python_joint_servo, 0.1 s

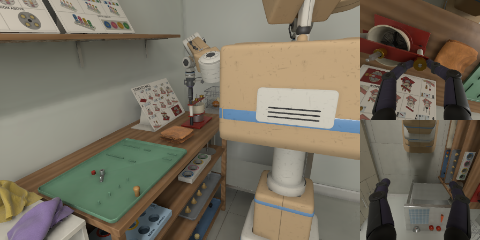R joints 141 -10 -100 90 -68 49 106, 283 15 329, 0 0 -100, 0 100 0, 126, tips 0 -74 146, 0 74 147. L joints -63 142 14 48 -52 52 125, 447 579 171, 0 0 -100, -94 -33 0, 24, tips 0 20 146, 0 -20 147. Torso joints 543. Base. Camera -770 -8 518, 83 46 -33, 47 -88 -5
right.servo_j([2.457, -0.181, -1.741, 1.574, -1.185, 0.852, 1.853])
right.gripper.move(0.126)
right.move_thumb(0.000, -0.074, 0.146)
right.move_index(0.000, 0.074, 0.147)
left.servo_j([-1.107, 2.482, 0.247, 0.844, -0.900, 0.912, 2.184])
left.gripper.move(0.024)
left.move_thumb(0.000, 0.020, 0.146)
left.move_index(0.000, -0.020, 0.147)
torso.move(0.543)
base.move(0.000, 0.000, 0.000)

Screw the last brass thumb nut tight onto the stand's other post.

left.servo_j([-1.100, 2.488, 0.215, 0.856, -0.858, 0.927, 2.100])
left.gripper.move(0.009)
left.move_thumb(0.000, 0.011, 0.143)
left.move_index(0.000, -0.007, 0.142)
